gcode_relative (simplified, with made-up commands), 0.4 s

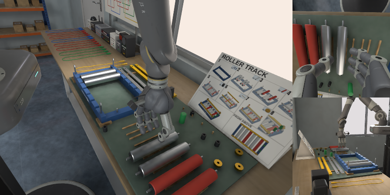R 506 6 920, 4 -12 -99, -34 93 -13, 42, tips 0 -34 176, 30 32 178, 0 32 178, -30 32 178. Base. Camera 341 -391 1363, 24 78 -58, 97 -24 8

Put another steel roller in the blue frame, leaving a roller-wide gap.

G91 G1 X1.0 Y-4.7 Z-5.0 A0.0 B0.0 C0.0 S42.5
